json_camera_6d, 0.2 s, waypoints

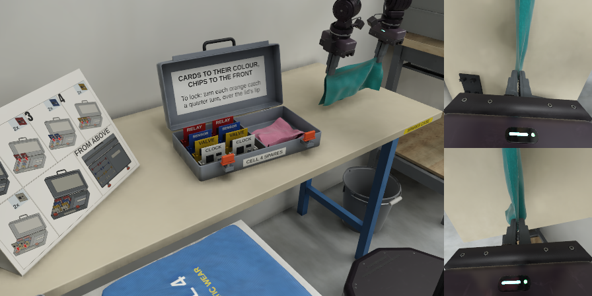R 555 -318 1423, -7 78 62, -51 -56 65, 3. L 358 -256 1322, -7 78 62, 51 56 -65, 3. Base. Camera 638, 0 -85 -53
{"right": {"position": [0.555, -0.318, 1.423], "rotation": [-0.857, 0.273, -0.436, -0.510, -0.565, 0.649], "gripper": 0.003}, "left": {"position": [0.358, -0.256, 1.322], "rotation": [0.856, -0.273, 0.438, 0.512, 0.560, -0.651], "gripper": 0.003}, "base": [0.000, 0.000, 0.000]}

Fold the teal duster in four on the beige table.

{"right": {"position": [0.555, -0.319, 1.424], "rotation": [-0.857, 0.279, -0.433, -0.511, -0.559, 0.652], "gripper": 0.005}, "left": {"position": [0.358, -0.256, 1.322], "rotation": [0.857, -0.271, 0.439, 0.512, 0.557, -0.654], "gripper": 0.003}, "base": [0.000, 0.000, 0.000]}
